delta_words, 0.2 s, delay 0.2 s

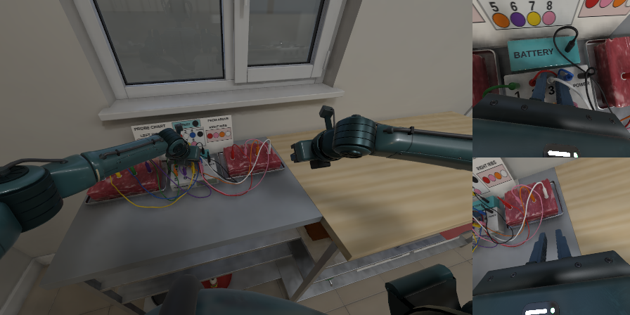R 187 325 407, -13 74 66, 98 0 19, 19. L -179 452 540, 6 82 56, 99 0 -10, 19. Base. Head -14 39. Camera 513, 0 63 78, 100 0 0

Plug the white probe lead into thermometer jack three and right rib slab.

R right 0 L left 2 up 15 near 12 tipaway 0 B500500500
